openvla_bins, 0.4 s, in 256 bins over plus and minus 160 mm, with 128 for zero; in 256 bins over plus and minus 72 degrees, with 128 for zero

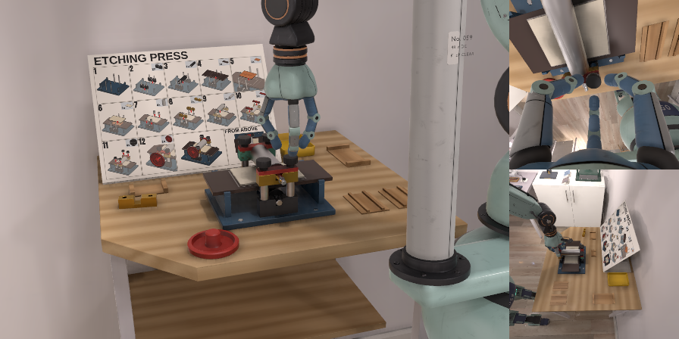R 67 -47 1035, 3 93 36, 89 14 -43, 37, tips 0 -27 147, 23 13 146, -23 13 146. Base. Camera 482, -2 -93 -36

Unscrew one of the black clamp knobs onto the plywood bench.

128 136 130 128 129 129 67 128 128 128 128 128 128 128 128 128 128 128 128
